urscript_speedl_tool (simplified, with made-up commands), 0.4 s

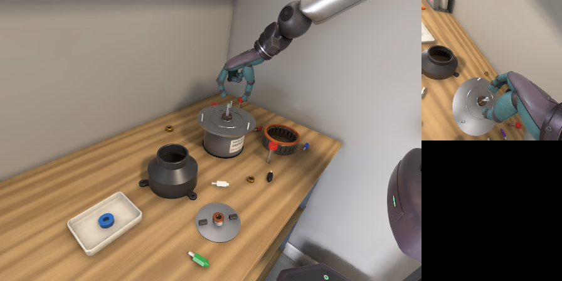R 92 277 622, 2 100 2, -94 1 35, 45, tips 15 17 124, 24 77 125, 7 76 126, -10 40 66, -21 39 59. Base. Camera 483, 5 58 81, 100 -8 0

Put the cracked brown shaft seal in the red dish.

speedl(in_tool([-0.031, 0.027, 0.046, 0.00, 0.00, -0.30]), a=5)
rq_move(136)
set_thumb([0.000, 0.000, 0.000])
set_index([0.000, 0.000, 0.000])
set_middle([0.000, 0.000, 0.000])
set_ring([0.000, 0.000, 0.000])
set_little([0.000, 0.000, 0.000])
set_base([0.000, 0.000, 0.000])
